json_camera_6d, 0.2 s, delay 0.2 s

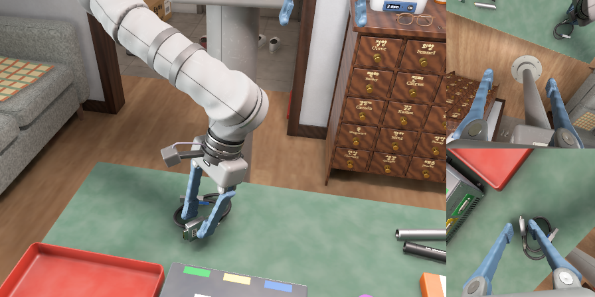R -46 134 753, -27 82 51, -60 -55 57, 36. L 181 -239 741, 0 78 62, -100 -3 3, 124. Camera 621, 0 -78 -62
{"right": {"position": [-0.046, 0.134, 0.753], "rotation": [-0.751, 0.152, -0.643, -0.604, -0.553, 0.574], "gripper": 0.036}, "left": {"position": [0.181, -0.239, 0.741], "rotation": [-0.045, 0.620, -0.783, -0.999, -0.031, 0.033], "gripper": 0.124}}

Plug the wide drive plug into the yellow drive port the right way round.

{"right": {"position": [-0.042, 0.128, 0.751], "rotation": [-0.657, -0.095, -0.748, -0.578, -0.573, 0.581], "gripper": 0.036}, "left": {"position": [0.181, -0.239, 0.740], "rotation": [-0.045, 0.620, -0.784, -0.999, -0.031, 0.033], "gripper": 0.124}}
